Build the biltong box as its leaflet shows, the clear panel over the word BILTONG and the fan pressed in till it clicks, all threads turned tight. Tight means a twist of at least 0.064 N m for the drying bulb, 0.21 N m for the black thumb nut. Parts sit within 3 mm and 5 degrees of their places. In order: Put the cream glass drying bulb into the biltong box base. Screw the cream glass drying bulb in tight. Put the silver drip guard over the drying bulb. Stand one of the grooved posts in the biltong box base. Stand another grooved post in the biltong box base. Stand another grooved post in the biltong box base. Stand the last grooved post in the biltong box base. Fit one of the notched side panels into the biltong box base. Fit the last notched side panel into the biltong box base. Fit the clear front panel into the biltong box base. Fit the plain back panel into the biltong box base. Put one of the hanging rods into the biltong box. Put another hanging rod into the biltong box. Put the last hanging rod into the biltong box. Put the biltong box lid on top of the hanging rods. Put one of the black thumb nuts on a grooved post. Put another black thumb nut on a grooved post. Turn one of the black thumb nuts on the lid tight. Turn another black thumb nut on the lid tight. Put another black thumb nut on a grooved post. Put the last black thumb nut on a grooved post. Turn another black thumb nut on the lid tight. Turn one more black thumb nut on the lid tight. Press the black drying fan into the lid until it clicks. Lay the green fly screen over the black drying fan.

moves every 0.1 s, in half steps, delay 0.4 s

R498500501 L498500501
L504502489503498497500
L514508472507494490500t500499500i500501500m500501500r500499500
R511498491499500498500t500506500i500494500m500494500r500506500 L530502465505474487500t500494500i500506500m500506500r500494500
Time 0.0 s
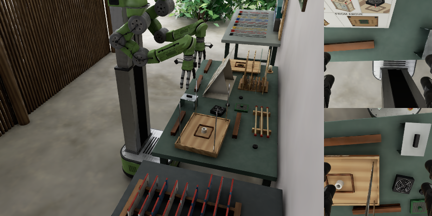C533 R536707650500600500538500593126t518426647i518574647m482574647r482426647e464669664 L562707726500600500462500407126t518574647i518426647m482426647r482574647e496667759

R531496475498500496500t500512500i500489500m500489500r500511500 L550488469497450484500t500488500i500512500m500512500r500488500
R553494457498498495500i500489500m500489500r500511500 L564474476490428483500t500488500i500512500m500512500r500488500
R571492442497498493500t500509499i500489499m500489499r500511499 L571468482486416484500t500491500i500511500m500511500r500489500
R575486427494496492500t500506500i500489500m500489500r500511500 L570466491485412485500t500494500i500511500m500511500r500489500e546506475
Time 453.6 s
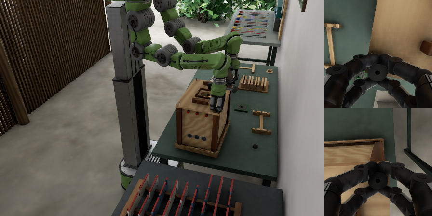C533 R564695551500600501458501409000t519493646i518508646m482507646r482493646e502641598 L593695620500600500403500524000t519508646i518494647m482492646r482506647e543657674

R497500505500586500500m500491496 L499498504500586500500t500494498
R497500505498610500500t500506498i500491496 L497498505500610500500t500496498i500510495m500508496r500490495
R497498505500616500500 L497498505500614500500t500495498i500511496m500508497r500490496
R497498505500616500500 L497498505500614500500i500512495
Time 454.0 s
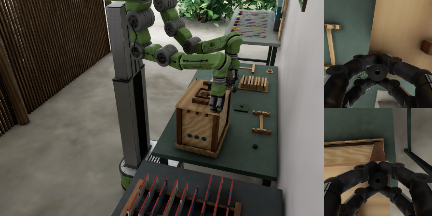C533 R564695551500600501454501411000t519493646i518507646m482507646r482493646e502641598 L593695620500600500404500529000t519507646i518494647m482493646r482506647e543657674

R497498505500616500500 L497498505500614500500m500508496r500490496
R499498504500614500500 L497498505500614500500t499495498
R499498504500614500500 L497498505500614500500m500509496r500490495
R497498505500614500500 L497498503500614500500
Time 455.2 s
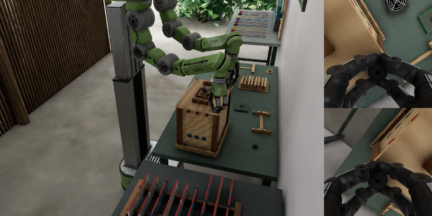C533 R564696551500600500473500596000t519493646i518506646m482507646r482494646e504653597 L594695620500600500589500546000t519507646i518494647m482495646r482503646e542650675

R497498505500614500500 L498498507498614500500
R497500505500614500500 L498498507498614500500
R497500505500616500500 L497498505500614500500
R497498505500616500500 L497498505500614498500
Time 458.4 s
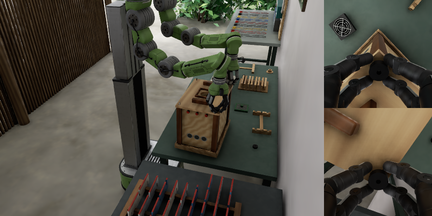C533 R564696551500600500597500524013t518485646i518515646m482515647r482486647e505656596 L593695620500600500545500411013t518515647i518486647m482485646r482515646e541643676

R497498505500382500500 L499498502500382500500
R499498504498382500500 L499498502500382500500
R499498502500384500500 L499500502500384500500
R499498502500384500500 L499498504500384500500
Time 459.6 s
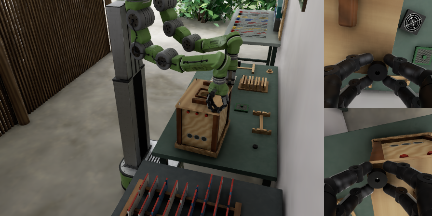C533 R564695551500600500408500539013t518485646i518515646m482515647r482486647e503645598 L593695620500600500518500598013t518515647i518486647m482485646r482515646e542653674

R499496502498384500500t500502500i500498500m500497500r500503500 L497498503500384500500t500497500i500503500m500503500r500498500
R499498502500382500500t500505500i500495500m500495500r500505500e502484500 L499498504500384498500t500495500i500505500m500505500r500495500
R499498502502390500500r500505500e503502497 L499498504500392498500i500505500e503506497
R499498502500430500500t500505500i500495500m500495500r500505500 L499498502500430500500t500495500i500506500m500505500r500495500
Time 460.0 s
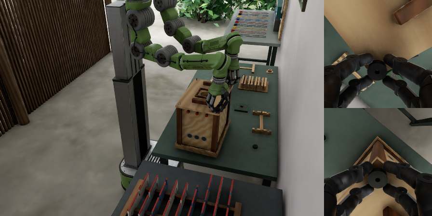C533 R564695551500600500409500458013t518485646i518515646m482515647r482486647e502642598 L593695620500600500439500579013t518515647i518486647m482485646r482515646e543655674

R499496502500472500500t500499500i500500499m500495500r500505500 L499496504500472500500t500495500i500499500m500505500r500495500
R497498505i500501500m500495500r500506500 Lt501500500m500500499r500495500
Rt500501499i500499499m500499499r500502499 Lt500496498i500506498m500506498r500495498
Rt500506498i500492498m500496498r500505497 L499498504500500500500t500492496i500513495m500511495r500491495
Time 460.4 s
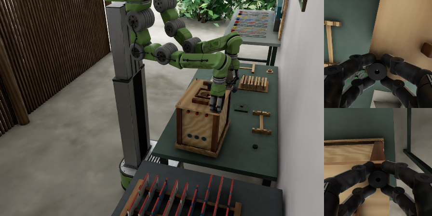C533 R564695551500600500466500406006t518489647i518512647m482511647r482490647e502638598 L593695620500600500401500513005t518511647i518490647m482489647r482511646e543657673

Rt500507498i500491497m500495497r500505497 Li500514495m500512495r500491495
R499496504500526498500 L499498504500526500500m500510496
R499496504500570498500m500494498r500505498 L497498505500570500500
R497496505500602500500r500506498 L497498505500604500500
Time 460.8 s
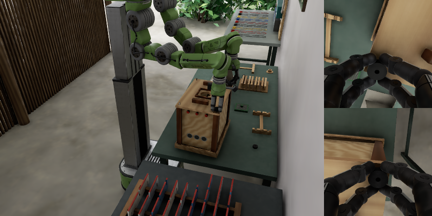C533 R564695551500600500471500404006t518489646i518511646m482508647r482493647e502638598 L593695620500600500400500508002t519508646i518491647m482491646r482507646e543657673

R497496503500614500500m500493497r500506497 L497498505500616500500r500492497
R499498504500616500500t500505498i500493497m500492497r500507497 L497498505498616500500
R499498504498618500500t500506498i500492497m500492496r500508496 L497498505498616500500
R497496505499618502500i500491497m500491496 L497498505500618500500
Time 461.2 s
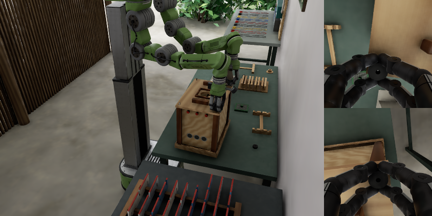C533 R564695551500600501443501418000t519492646i518508646m482508646r482494646e502640598 L594695620500600500407500537000t519506646i518493646m482493646r482506645e543656673

R497496503500616500500r500509496 L497498505500618500500
R499498502500618500500t499507497i500491496m500491496 L497498505500618500500
R497498505500618500500 L497498505500618500500
R499496504500616500500 L497498503500616500500
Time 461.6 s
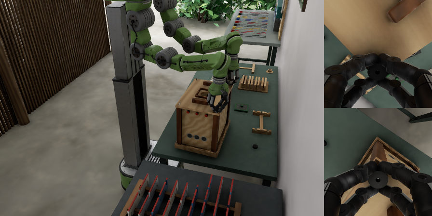C533 R564695551500600500401500487000t519492646i518508646m482507646r482494646e502644598 L594695620500600499465500594000t519506646i518493646m482493646r482506646e542655674

R499496502500616500500m500490496 L497498505500616500500
R497496503500616500500 L497498505500616500500
R497496503500616500500 L497498505500616500500
R497498503500618500500 L497498505500618500500
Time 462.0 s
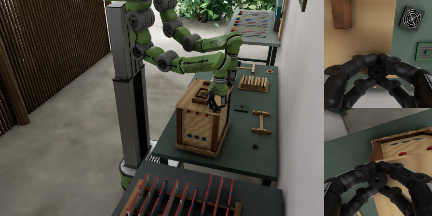C533 R564695551500600500424500564000t519493646i518506645m482507646r482495646e503648597 L594695620500600500546500589000t519506646i518493646m482493646r482506646e542652675

R497498503500616500500 L497498505500618500500
R497496503500616502500 L497498505500616500500
R497496503500618502500e509506494 L497498505500616500500
R497498505500618500500e503498497 L497498505500618498500e502488500
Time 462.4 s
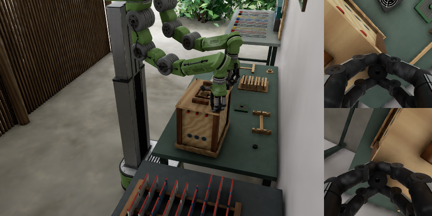C533 R564695551500600500496500600000t519493646i518506645m482507646r482495646e504653597 L594695620500600500597500526000t519506646i518493646m482493646r482506646e542649675

R497498505500616500500 L497498505500618498500
R497498505500616500500 L497498505500616500500
R497498505500616500500 L497498505500616500500
R497498505500616500500 L497498505498616500500
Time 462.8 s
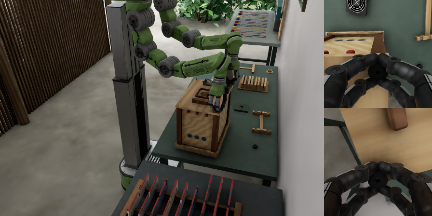C533 R564695551500600500571500570000t519493646i518506645m482507646r482495646e505656596 L594695620499600501584501446000t519506646i518494646m482494646r482506646e541646675

R497498505500618500500 L497498505498618500500
R497496505500618500500 L497498505500618500500
R497496505500616500500 L497498505500618500500
R497498505500616500500 L497498505500616500500
